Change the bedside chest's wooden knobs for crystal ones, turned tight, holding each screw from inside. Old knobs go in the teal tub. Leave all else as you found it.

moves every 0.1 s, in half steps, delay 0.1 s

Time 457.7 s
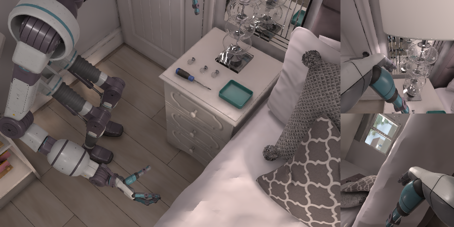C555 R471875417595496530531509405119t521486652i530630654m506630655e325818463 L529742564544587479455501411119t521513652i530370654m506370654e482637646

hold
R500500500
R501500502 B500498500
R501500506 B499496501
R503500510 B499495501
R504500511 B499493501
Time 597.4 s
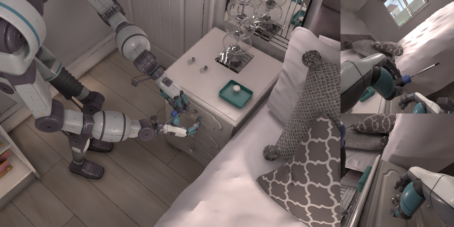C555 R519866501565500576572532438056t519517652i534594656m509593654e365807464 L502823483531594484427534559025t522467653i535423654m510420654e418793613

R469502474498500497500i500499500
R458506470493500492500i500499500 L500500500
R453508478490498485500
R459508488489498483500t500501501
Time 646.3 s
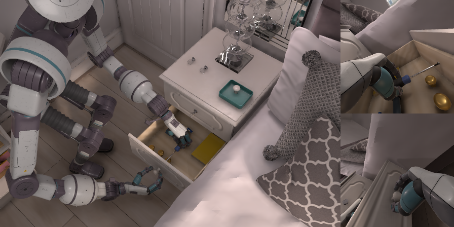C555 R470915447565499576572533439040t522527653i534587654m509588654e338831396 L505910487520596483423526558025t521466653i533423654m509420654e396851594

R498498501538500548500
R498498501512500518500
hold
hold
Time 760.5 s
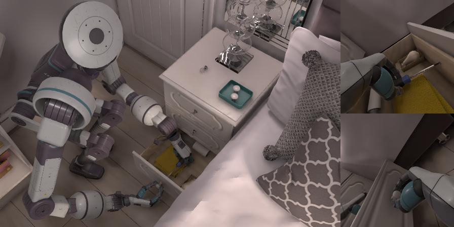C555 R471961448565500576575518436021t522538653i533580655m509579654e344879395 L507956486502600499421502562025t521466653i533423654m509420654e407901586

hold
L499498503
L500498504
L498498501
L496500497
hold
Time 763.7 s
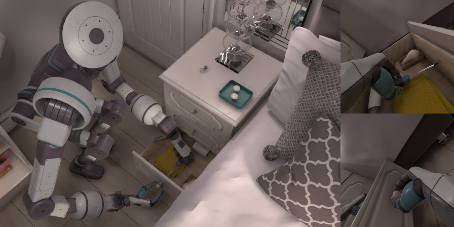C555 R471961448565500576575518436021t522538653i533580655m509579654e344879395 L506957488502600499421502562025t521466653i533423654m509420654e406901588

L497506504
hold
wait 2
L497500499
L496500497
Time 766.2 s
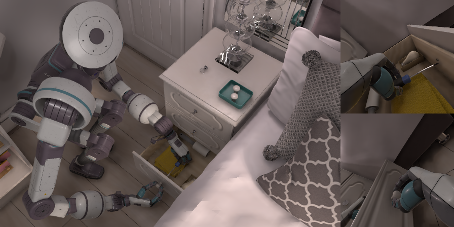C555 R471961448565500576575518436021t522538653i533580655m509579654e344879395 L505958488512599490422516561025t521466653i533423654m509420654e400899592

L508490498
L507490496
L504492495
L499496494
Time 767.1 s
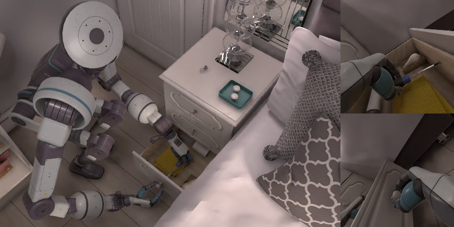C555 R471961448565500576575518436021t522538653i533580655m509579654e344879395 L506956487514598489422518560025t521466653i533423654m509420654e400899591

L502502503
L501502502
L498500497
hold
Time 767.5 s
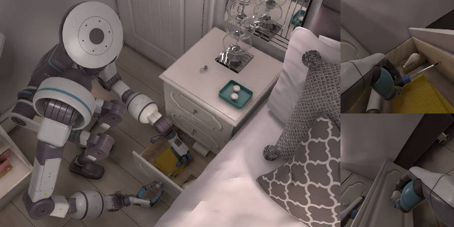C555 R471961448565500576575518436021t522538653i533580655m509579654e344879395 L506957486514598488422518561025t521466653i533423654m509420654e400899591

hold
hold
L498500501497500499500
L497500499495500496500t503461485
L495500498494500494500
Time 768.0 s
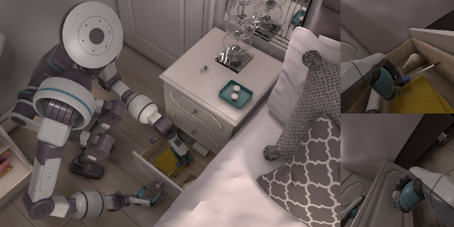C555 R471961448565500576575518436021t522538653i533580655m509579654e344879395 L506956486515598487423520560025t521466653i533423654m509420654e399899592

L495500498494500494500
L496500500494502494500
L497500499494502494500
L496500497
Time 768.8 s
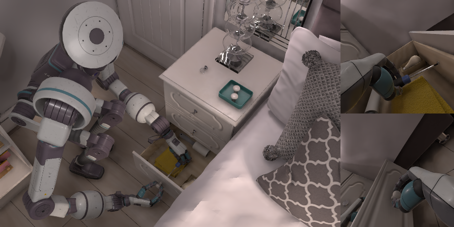C555 R471961448565500576575518436021t522538653i533580655m509579654e344879395 L505957486519597483424526560025t521466653i533423654m509420654e397899593

L506496503509500511500
L502494503
hold
L500496500
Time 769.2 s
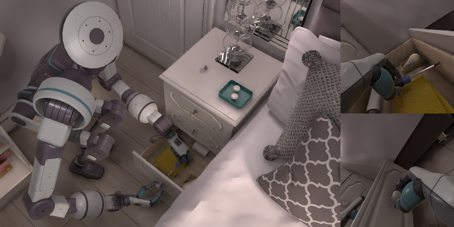C555 R471961448565500576575518436021t522538653i533580655m509579654e344879395 L506956487514598488423518561025t521466653i533423654m509420654e400899592

L498498497
L494498494
hold
L495500496
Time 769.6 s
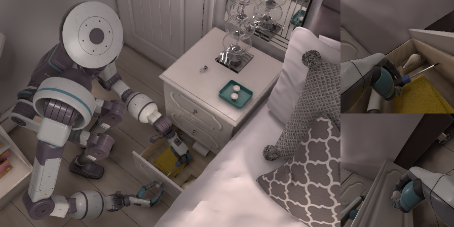C555 R471961448565500576575518436021t522538653i533580655m509579654e344879395 L506955487514598488423518561025t520466653i533423654m509420654e400899592

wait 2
L499500498
L502498499
L500498496
L497498495
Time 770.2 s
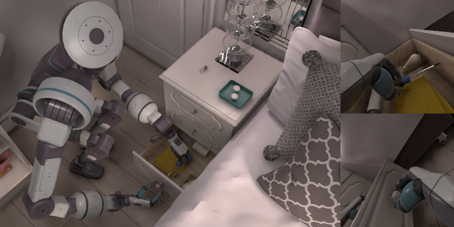C555 R471961448565500576575518436021t522538653i533580655m509579654e344879395 L506955486514598488423518561025t520466653i533423654m509420654e400899592

hold
L495500496
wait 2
L501500497
L503502498
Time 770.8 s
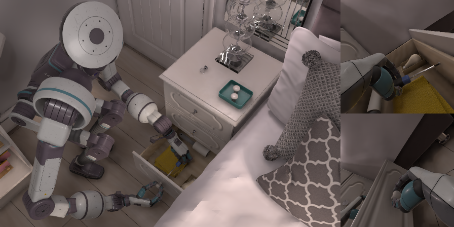C555 R471961448565500576575518436021t522538653i533580655m509579654e344879395 L506955486514598488423518561025t520466653i533423654m509420654e400899592

L500502496
L497500495
L495500496
L495500496
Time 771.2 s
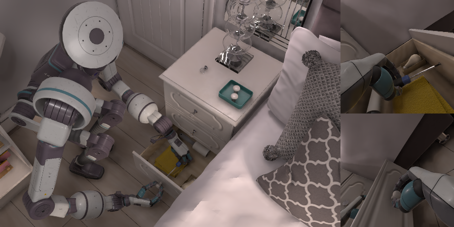C555 R471961448565500576575518436021t522538653i533580655m509579654e344879395 L506955486514598488423518561025t520466653i533423654m509420654e400900591

Lt506461485
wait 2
L499498498
L502496499
L498496497
L497498495
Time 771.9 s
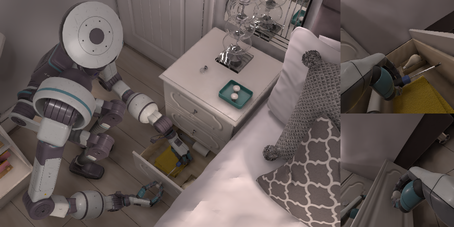C555 R471961448565500576575518436021t522538653i533580655m509579654e344879395 L506955486514598488423518561025t520466653i533423654m509420654e401899591

hold
L495500496
L495500496
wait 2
L499498498
L502498499
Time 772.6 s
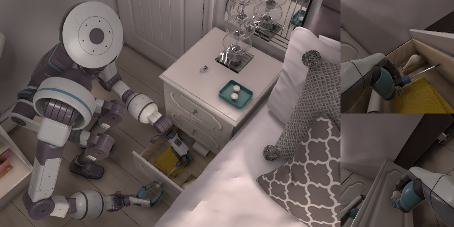C555 R471961448565500576575518436021t522538653i533580655m509579654e344879395 L506955486514598488423518561025t520466653i533423654m509420654e401900591

L500498496
L497500495t507461485
L497500495
hold
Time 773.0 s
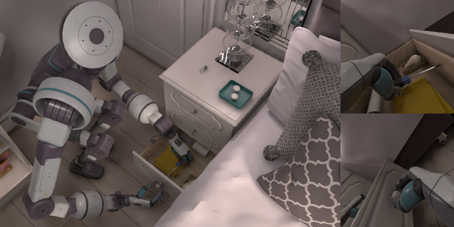C555 R471961448565500576575518436021t522538653i533580655m509579654e344879395 L507955486514598488423518561025t519466653i533423654m509419654e401900591

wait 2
L499500498
L502500499
L500500496
L497500495
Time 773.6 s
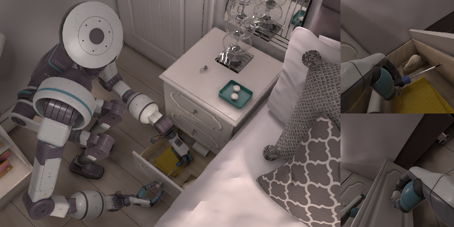C555 R471961448565500576575518436021t522538653i533580655m509579654e344879395 L507955485514598488423518561025t520466653i533423654m509419654e401900591

hold
L495500496
hold
Lt509461485
hold
L499498498
L500498500
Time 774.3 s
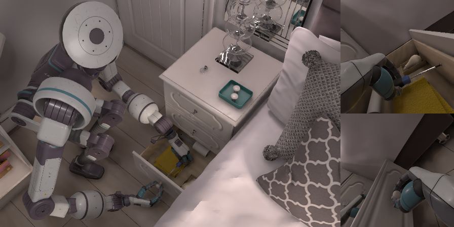C555 R471961448565500576575518436021t522538653i533580655m509579654e344879395 L507955485514598488423518561025t520466653i533423654m509419654e401900591

L499498498
L497498495
hold
hold
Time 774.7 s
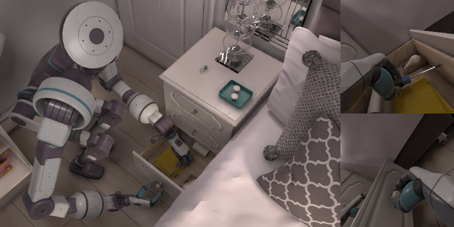C555 R471961448565500576575518436021t522538653i533580655m509579654e344879395 L507955485514598488423518561025t520466653i533423654m509419654e401900591

hold
L499500498
L502500503
L501500506498496501500
L498500508498492501500
L493502508498492501500
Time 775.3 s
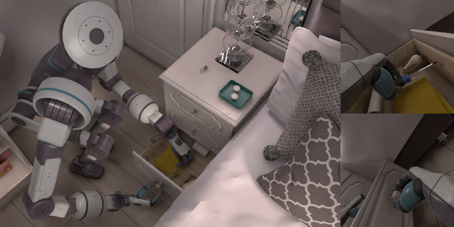C555 R471961448565500576575518436021t522538653i533580655m509579654e344879395 L507955486513598488421518559025t524467653i533422654m509421654e400900590

L495502507498492501500
L496502505
hold
hold
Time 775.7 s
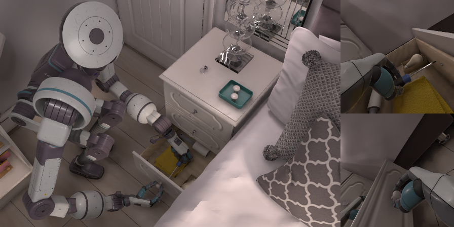C555 R471961448565500576575518436021t522538653i533580655m509579654e344879395 L506955487513598488419518556025t524467653i533422654m509421654e397900589

hold
L500498500502504499500
L501498502502508499500
L501500502502510499500t503461485
L501500502502510499500
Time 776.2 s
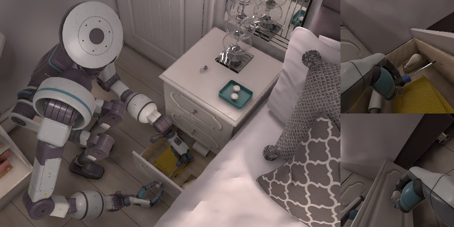C555 R471961448565500576575518436021t522538653i533580655m509579654e344879395 L506955488514598488422518560025t524467653i533422654m509421654e400899592

L500500500502512499500
L501500502502510499500
L501500502500506500500
hold
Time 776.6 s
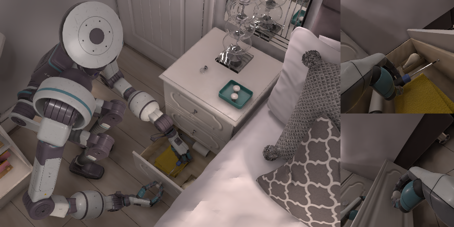C555 R471961448565500576575518436021t522538653i533580655m509579654e344879395 L506955488514598489427518565025t523467653i533422654m509421654e404898596

hold
hold
L502500499t502461485
hold
L501498497
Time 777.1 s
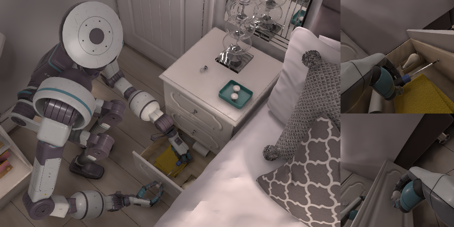C555 R471961448565500576575518436021t522538653i533580655m509579654e344879395 L506955488514598488427518566025t523467653i533422654m509421654e404898596

L499498498
L498500497
hold
L496500497
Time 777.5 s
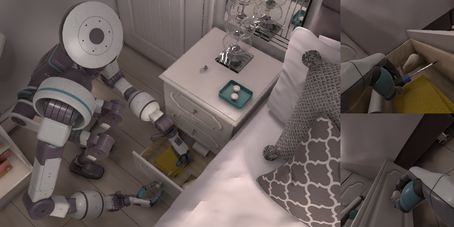C555 R471961448565500576575518436021t522538653i533580655m509579654e344879395 L506955487514598488427518566025t523467653i533422654m509421654e404898596

hold
hold
Lt501461485
hold
hold
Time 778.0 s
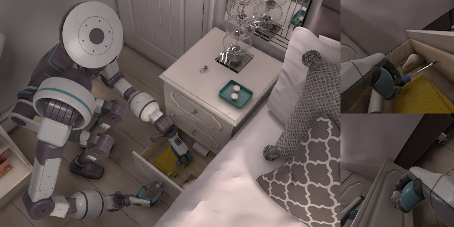C555 R471961448565500576575518436021t522538653i533580655m509579654e344879395 L506955487514598488427518565025t522467653i533422654m509421654e404898596

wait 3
L501500502
L504500503
L506498503
L507498501
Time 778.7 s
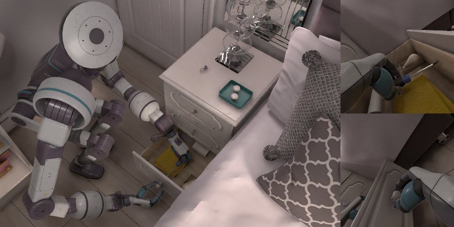C555 R471961448565500576575518436021t522538653i533580655m509579654e344879395 L506955487514598488427518566025t522467653i533422654m509421654e404898596

L503500498
L500500496
L497500495
L496498493
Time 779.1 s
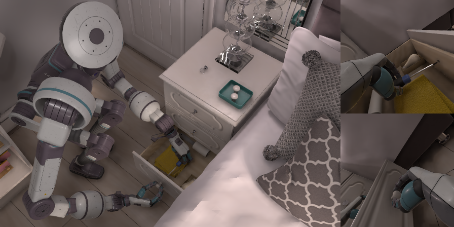C555 R471961448565500576575518436021t522538653i533580655m509579654e344879395 L507955486514598488427518566025t522467653i533422654m509421654e405899595

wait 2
L497500499
hold
L499500498
L503500501
L505500502
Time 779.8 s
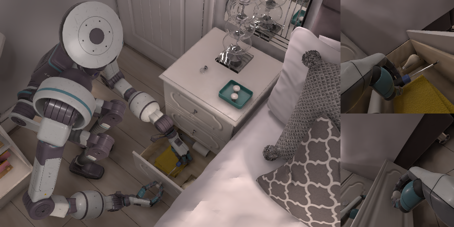C555 R471961448565500576575518436021t522538653i533580655m509579654e344879395 L506955486514598488427518565025t522466653i533422654m509421654e404899595

L502500499
L498500497
hold
Lt501461485
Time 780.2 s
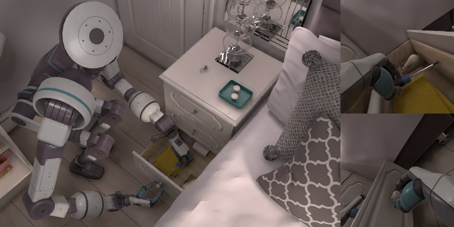C555 R471961448565500576575518436021t522538653i533580655m509579654e344879395 L507955486514598488427518565025t521466653i533422654m509420654e405899595

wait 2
L501498502
L502498503
L501500502
L498500497
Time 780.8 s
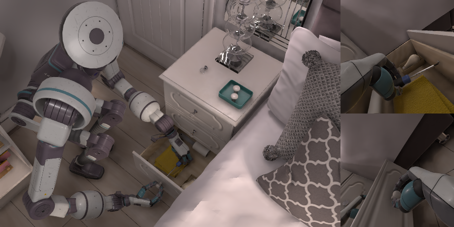C555 R471961448565500576575518436021t522538653i533580655m509579654e344879395 L507955486514598488427518565025t520466653i533422654m509420654e405899595

hold
hold
hold
L502500503
L505500504
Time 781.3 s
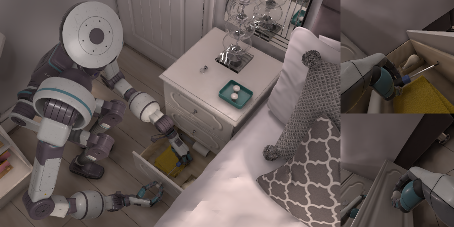C555 R471961448565500576575518436021t522538653i533580655m509579654e344879395 L507955486514598488427518565025t520466653i533422654m509420654e405899595

L507498501
L507498496
L502498495
L497498495
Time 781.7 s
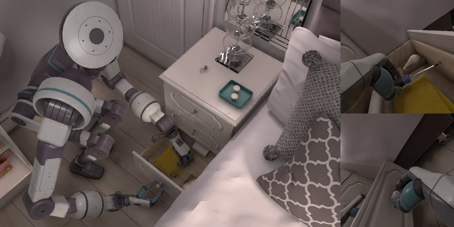C555 R471961448565500576575518436021t522538653i533580655m509579654e344879395 L508955486514598488427518566025t520466653i533422654m509420654e406899594

L497498495
hold
L500500500
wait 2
L497500499499500498500
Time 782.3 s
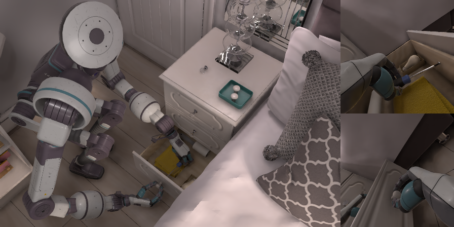C555 R471961448565500576575518436021t522538653i533580655m509579654e344879395 L507955485514598488427518565025t520466653i533422654m509420654e405899594

L497500499495500496500
L497498499494500494500
L495500498493500492500
L496500497494500494500
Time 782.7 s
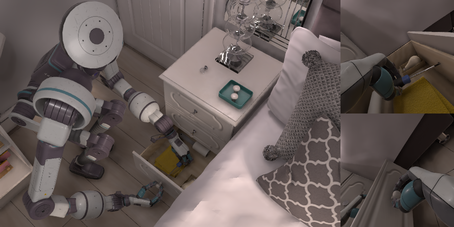C555 R471961448565500576575518436021t522538653i533580655m509579654e344879395 L507955485518597484427524564025t520466653i533422654m509420654e403899595

L497500499495500496500
L497500499
hold
hold
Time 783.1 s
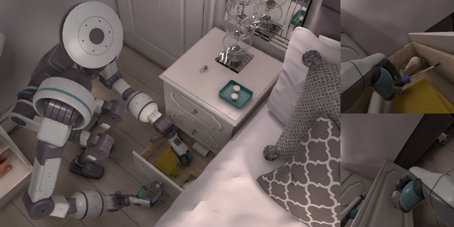C555 R471961448565500576575518436021t522538653i533580655m509579654e344879395 L507955485520597483428526564025t520466653i533422654m509420654e401898595

L501500502
L504500503t504462485
L504500500506502506500
L503502498511502512500
L502500495
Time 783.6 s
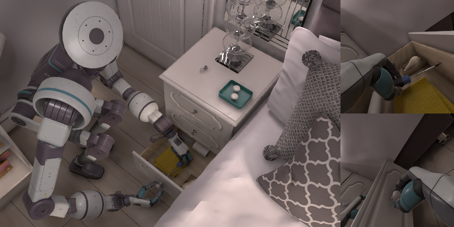C555 R471961448565500576575518436021t522538653i533580655m509579654e344879395 L508955485517597485428522565025t520466653i533423654m509420654e405899595

L497500495503500505500
hold
L498498497
hold
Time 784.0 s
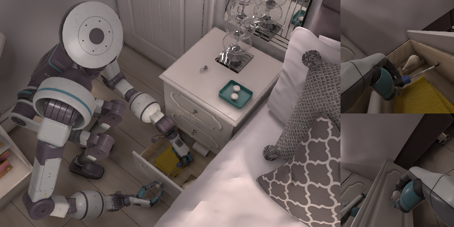C555 R471961448565500576575518436021t522538653i533580655m509579654e344879395 L507955485514598488427518566025t520466653i533423654m509420654e406899594

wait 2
L497500499496500497500
L497500499494500494500t505462485
L496500497494500494500
L496498497494500494500
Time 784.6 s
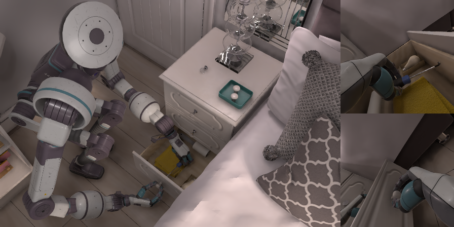C555 R471961448565500576575518436021t522538653i533580655m509579654e344879395 L507955485516598486427521565025t520466653i533423654m509420654e404899594

L497500499494500494500
L497500499495500496500
L497500499496500497500
hold
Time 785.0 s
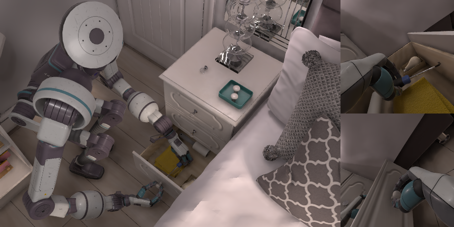C555 R471961448565500576575518436021t522538653i533580655m509579654e344879395 L508955485520597483428526565025t519466653i533423654m509420654e402898595

hold
hold
L501500502t506461485
L504500503501500502500
L504498500505500509500
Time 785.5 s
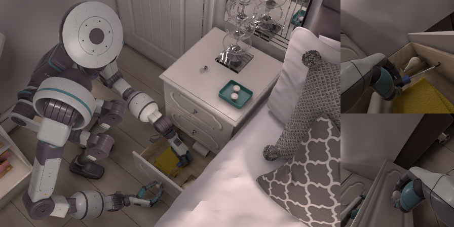C555 R471961448565500576575518436021t522538653i533580655m509579654e344879395 L508955485520596483429527565025t520466653i533423654m509420654e402898596

L504498495510498513500
L501498493509498511500
L496498493
hold
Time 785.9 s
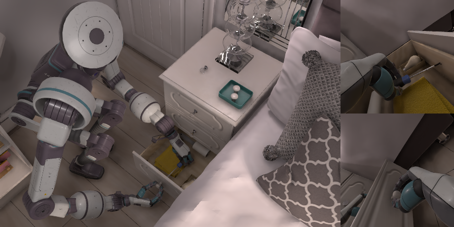C555 R471961448565500576575518436021t522538653i533580655m509579654e344879395 L508955484513598488426518565025t520466653i533423654m509420654e406899593

L495500496
hold
hold
L497500499
L498498501
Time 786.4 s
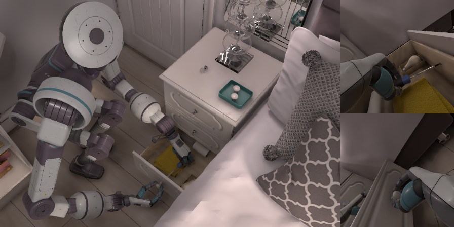C555 R471961448565500576575518436021t522538653i533580655m509579654e344879395 L508955484513598488426518565025t520466653i533423654m509420654e406899593

L496498500
L494500497
hold
hold
